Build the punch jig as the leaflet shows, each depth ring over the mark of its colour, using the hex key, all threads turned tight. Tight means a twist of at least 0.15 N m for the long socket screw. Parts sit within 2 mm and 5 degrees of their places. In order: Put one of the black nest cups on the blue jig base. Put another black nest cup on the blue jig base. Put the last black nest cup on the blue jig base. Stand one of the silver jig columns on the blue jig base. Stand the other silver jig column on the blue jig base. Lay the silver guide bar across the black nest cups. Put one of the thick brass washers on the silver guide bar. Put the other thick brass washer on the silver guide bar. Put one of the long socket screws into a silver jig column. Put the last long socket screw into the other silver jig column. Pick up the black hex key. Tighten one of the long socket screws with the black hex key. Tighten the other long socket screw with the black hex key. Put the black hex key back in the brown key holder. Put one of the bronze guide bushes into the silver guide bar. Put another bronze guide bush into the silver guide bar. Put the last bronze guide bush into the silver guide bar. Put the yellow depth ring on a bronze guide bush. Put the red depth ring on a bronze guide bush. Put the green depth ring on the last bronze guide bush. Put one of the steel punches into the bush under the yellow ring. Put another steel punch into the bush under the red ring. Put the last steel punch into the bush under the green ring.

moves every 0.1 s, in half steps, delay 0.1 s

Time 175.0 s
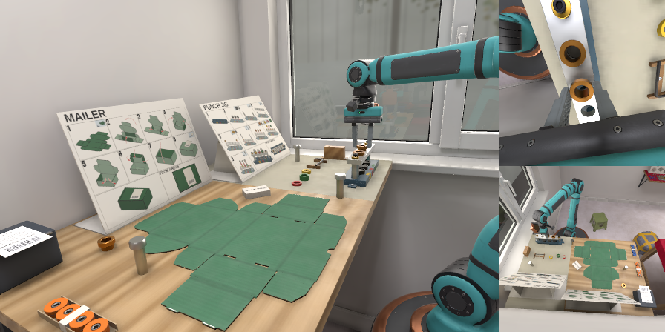C516 R590562498500600500413500549034

hold
R502506499
hold
hold
R502502499500500500515
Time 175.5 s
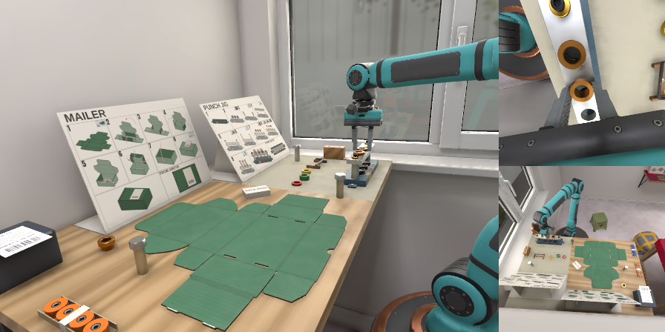C516 R590564498500600500413500549034

hold
R502500499
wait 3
R502478499
R495458496
R471442482
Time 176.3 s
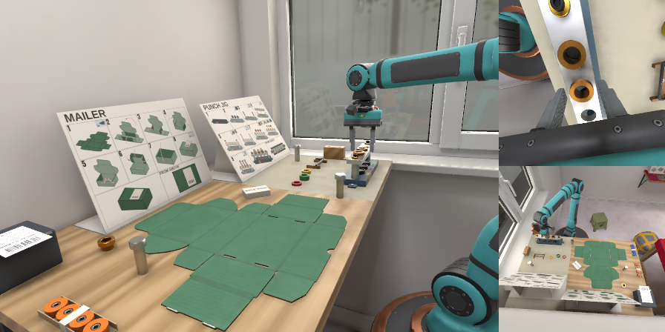C516 R590564498500600500413501549049

R444440465
R407454445
R382472429501500502508
R363486417
R355496412
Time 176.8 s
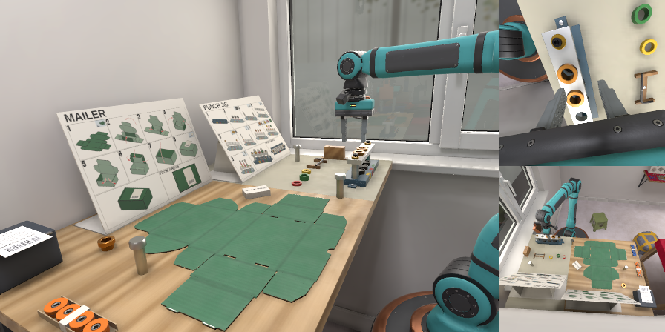C516 R579554492501600500413500549050

R352498409498500501500
R352500409
R352500410
R352500409
R352498409
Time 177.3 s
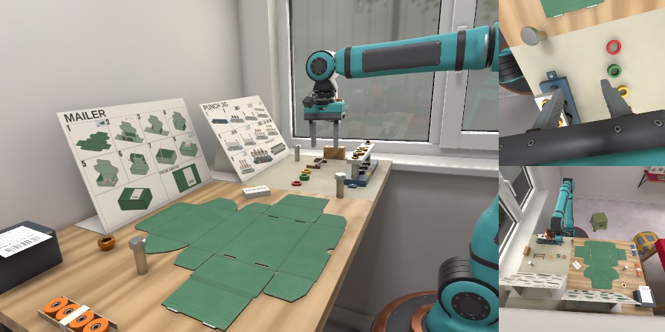C516 R554554478501600501413501549057

R352498410
R352500410
R352500410
R352500410
R352500409
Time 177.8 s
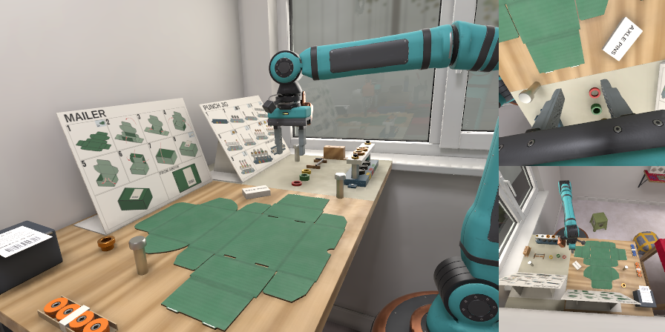C516 R523554460501600501413501549057

R352500409
R352500409
R352502409
R352502409
R351506412
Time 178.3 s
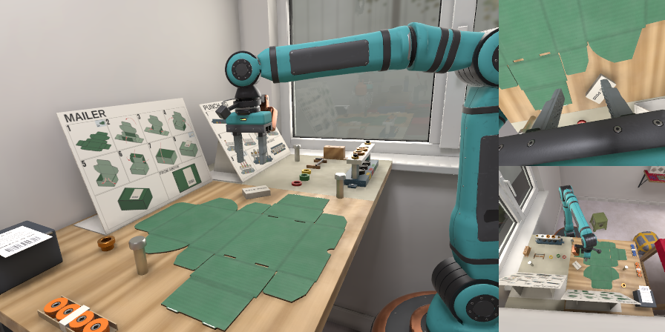C516 R496554443501600500413501549057

R351508412
R351512412
R353514411
R354516413
R356518412
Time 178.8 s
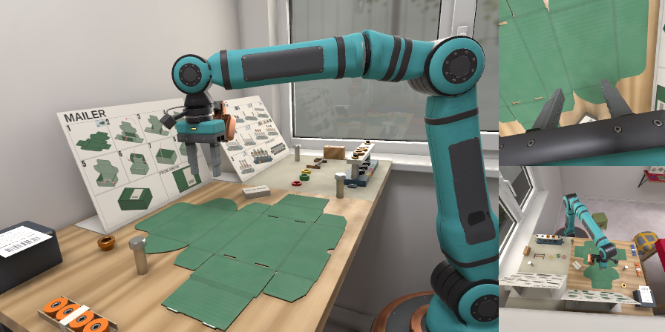C516 R467556427501600500413501549057

R355522415
R357524414
R356526414
R358528415
R368536421
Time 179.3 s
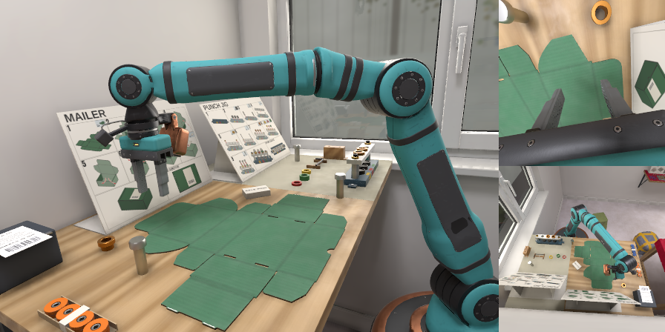C516 R440560410501600500413501549057

R383546431
R417554451
R451552470
R479538487
hold
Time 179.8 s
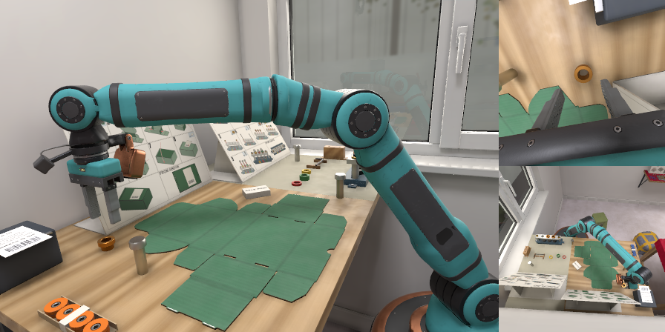C516 R419568398501600500413501549057

hold
hold
R503498501
hold
R503500501
R504516502
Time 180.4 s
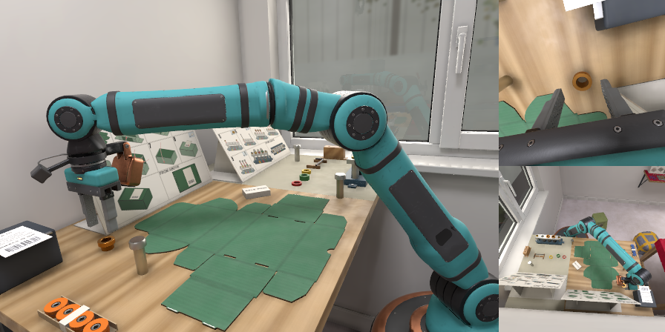C516 R418572397500600500413500549057

R504534502
R504548502
R504550502
R504536502
hold
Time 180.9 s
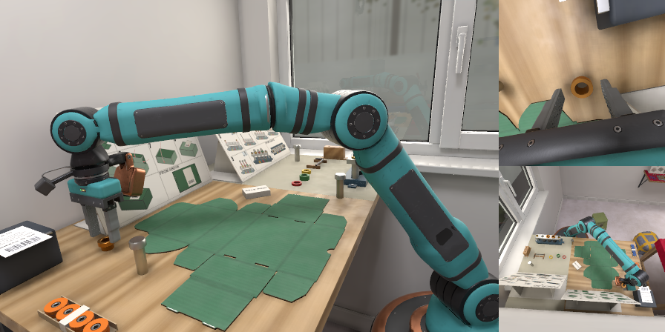C516 R418579398500600500413500549057

hold
hold
hold
R503498501500500500460
R503498501500500500460
R503498501500500500460
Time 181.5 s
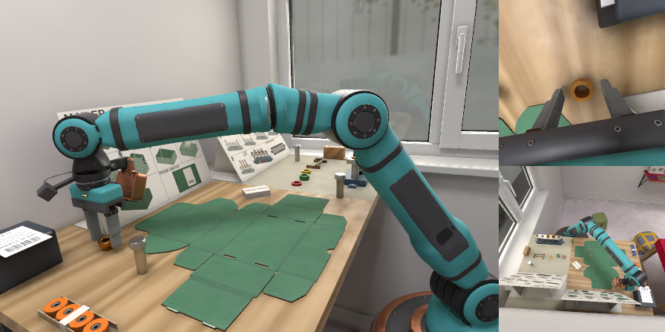C516 R418581398500600500413500549057

R503496501501500502465
hold
hold
hold
hold
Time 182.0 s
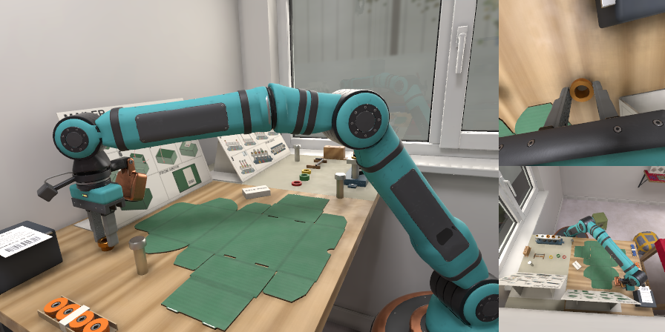C516 R418581398500600500413500549034

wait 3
R504496502
hold
hold
R503476501
R506454503
R524430514
R550418531
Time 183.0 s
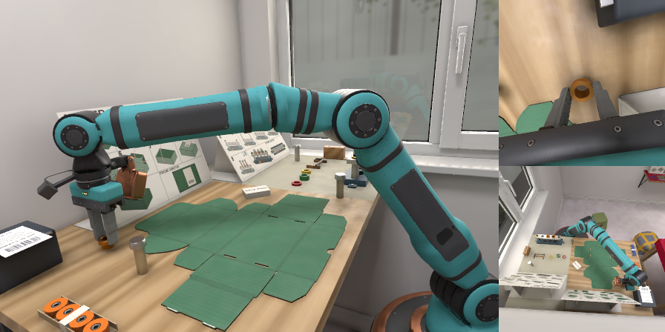C516 R418579398500600500413500549034

R584418554
R611424570
R631430580
R639436587
R643438589499500498500
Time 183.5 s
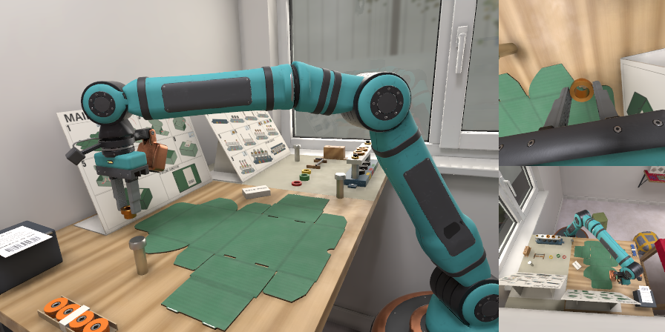C516 R432565407499600500413499549034

R646440590
R645446590
R648450590
R648456591
R649460592
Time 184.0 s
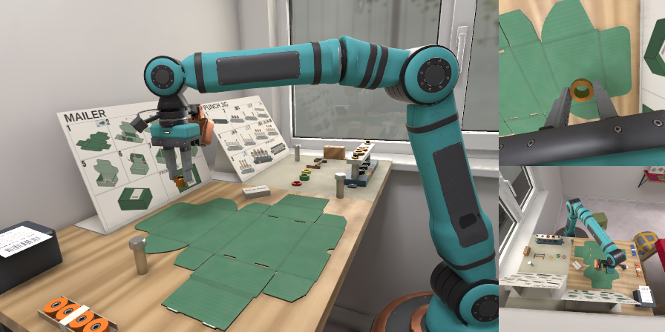C516 R459555424500600499413500549034

R649468592
R650474594
R652480593
R653486595
R653490595
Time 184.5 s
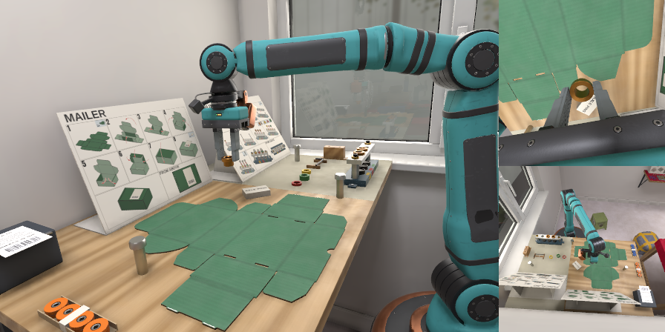C516 R487549441500600499413500549034

R651494596
R651496596
R651496596
R653496595
R652496593
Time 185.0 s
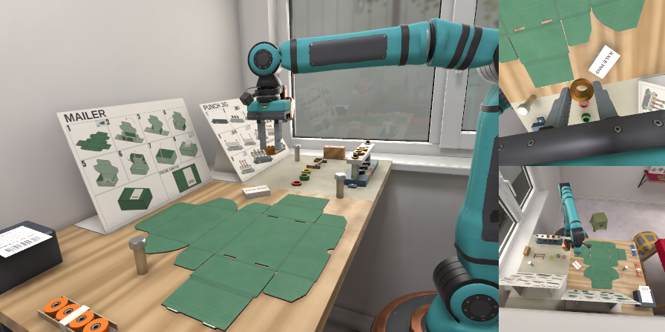C516 R515548459500600499413500549034

R652496593
R652496593
R652498593
R652498593
R652498593
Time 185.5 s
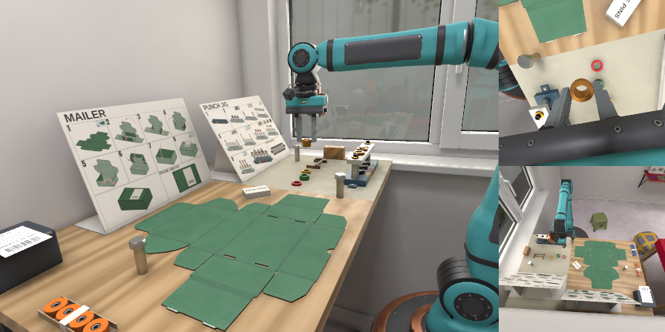C516 R543548476499600499413500549034

R653496595
R653496595
R653496595
R652498593
R649500592
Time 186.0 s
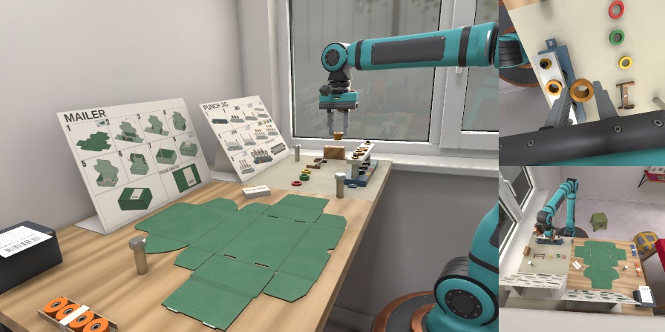C516 R571548494499600499413500549034

R632518582
R610538568
R574554545
R545556527
R520542511
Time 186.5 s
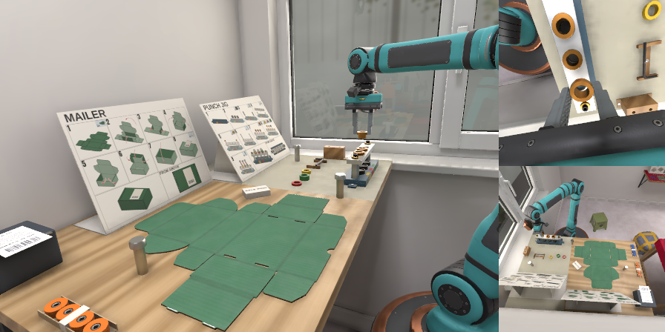C516 R594553508499600499413500549034

hold
hold
hold
hold
hold
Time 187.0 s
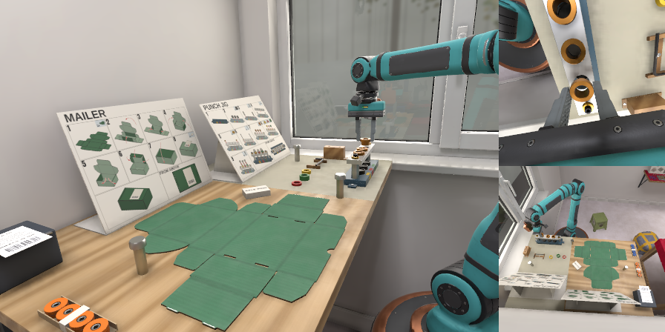C516 R597558510500600500413500549034

hold
hold
hold
R501500497
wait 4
R503502498
R503506498
R503512498
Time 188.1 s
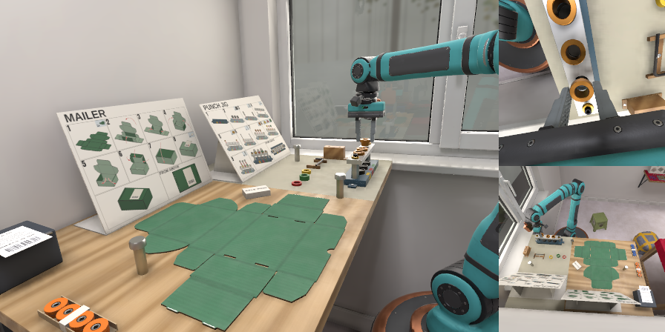C516 R596559510500600500413500549034

R502514499
R502514499
R502516499
R502518499
R502516499
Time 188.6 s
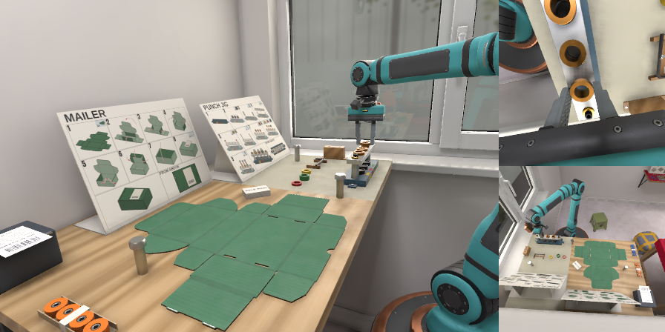C516 R596562510500600500413500549034

R502510499
hold
hold
R502500499500500500515
hold
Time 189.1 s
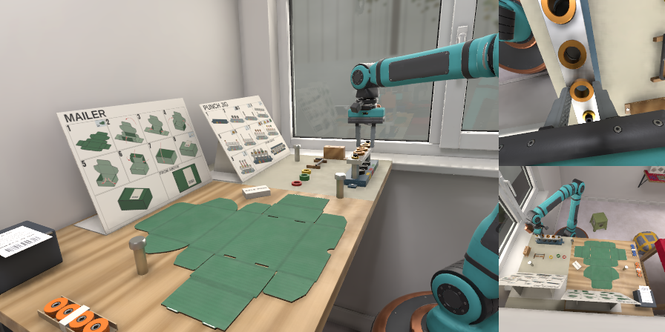C516 R596564510500600500413500549034

hold
hold
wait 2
R502480499
R495464499
R465454499
